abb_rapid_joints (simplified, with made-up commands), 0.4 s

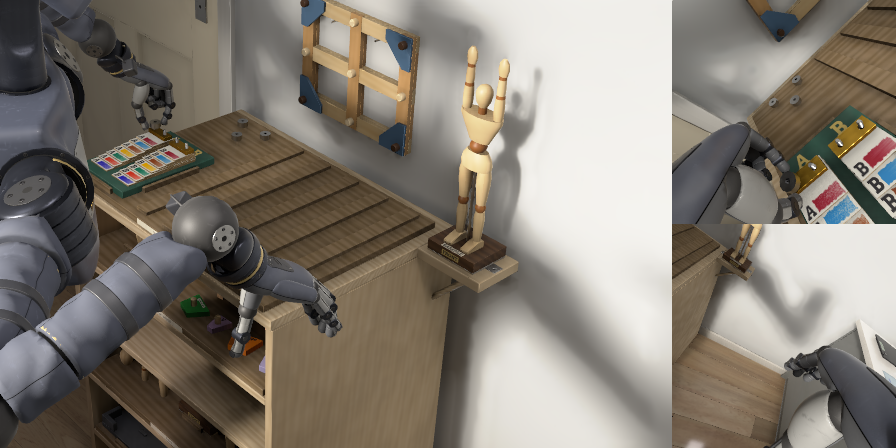R joints 108 108 -83 137 -83 74 -169, 341 -360 256, 0 0 -100, 94 34 0, 96, tips 15 -12 123, 21 106 124, 4 106 125, -13 107 122, -28 104 102. L joints 35 124 -85 114 69 -6 40, 270 608 77, 0 0 -100, -93 -36 0, 15, tips 15 -26 124, 15 -68 126, 6 -44 72, -10 -41 65, -21 -40 58. Torso joints 643. Base. Camera 126 -1453 1109, 21 82 -53, 97 -23 4
T_ROB_R: MoveAbsJ [107.7,107.9,-83.1,137.4,-83.0,73.6,-168.5], v10, fine, tool0;
T_ROB_R: g_MoveTo 96.0;
T_ROB_R: Set_thumb [15.0,-12.0,123.1];
T_ROB_R: Set_index [21.1,105.6,124.2];
T_ROB_R: Set_middle [3.9,106.3,125.3];
T_ROB_R: Set_ring [-12.5,106.7,121.6];
T_ROB_R: Set_little [-28.2,104.4,102.2];
T_ROB_L: MoveAbsJ [35.5,124.2,-85.1,113.7,69.1,-5.5,40.0], v10, fine, tool0;
T_ROB_L: g_MoveTo 15.0;
T_ROB_L: Set_thumb [15.1,-26.0,124.3];
T_ROB_L: Set_index [15.4,-67.6,125.6];
T_ROB_L: Set_middle [6.1,-44.4,72.4];
T_ROB_L: Set_ring [-10.2,-40.7,64.9];
T_ROB_L: Set_little [-21.5,-39.9,58.4];
Set_torso [643.4];
Set_base [0.0,0.0,0.0];

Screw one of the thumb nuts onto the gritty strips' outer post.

T_ROB_R: MoveAbsJ [107.9,107.9,-82.8,137.4,-82.9,73.8,-168.5], v10, fine, tool0;
T_ROB_L: MoveAbsJ [59.3,123.6,-94.1,119.8,47.8,-31.9,68.6], v300, fine, tool0;
T_ROB_L: g_MoveTo 14.7;
T_ROB_L: Set_thumb [15.4,-26.2,124.3];
T_ROB_L: Set_index [15.3,-68.1,125.6];
T_ROB_L: Set_middle [6.1,-43.4,73.6];
T_ROB_L: Set_ring [-10.2,-40.7,65.8];
T_ROB_L: Set_little [-21.5,-38.9,59.4];
